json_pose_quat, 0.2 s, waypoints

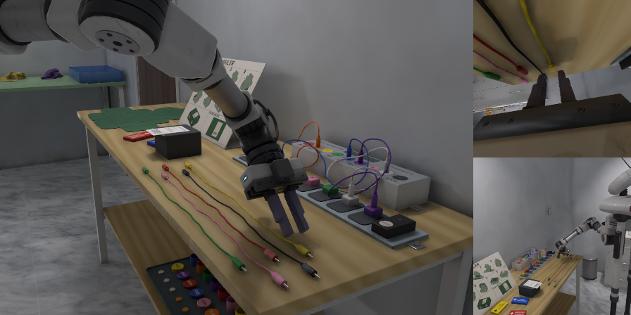R 771 -157 40, 20 -68 -71, 96 30 -1, 22. Base. Camera 536 -773 368, 20 93 -30, 98 -21 0
{"arm": {"position": [0.771, -0.157, 0.040], "rotation": [0.307, 0.547, 0.744, -0.230], "gripper": 0.022}, "base": [0.000, 0.000, 0.000]}

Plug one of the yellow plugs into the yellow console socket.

{"arm": {"position": [0.776, -0.171, 0.022]}}
